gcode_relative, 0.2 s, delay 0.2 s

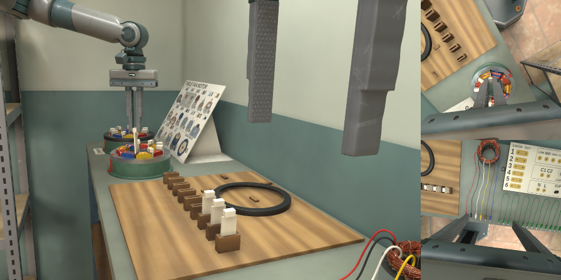R 466 -233 286, 0 0 -100, 0 -100 0, 128. L 450 524 149, 0 0 -100, -92 39 0, 11. Base. Camera 286 -477 331, 36 91 -21, 93 -37 3

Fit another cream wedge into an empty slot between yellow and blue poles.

T2 G91 G1 X0.1 Y0.8 Z-23.4 A0.0 B0.0 C0.0 S0.0
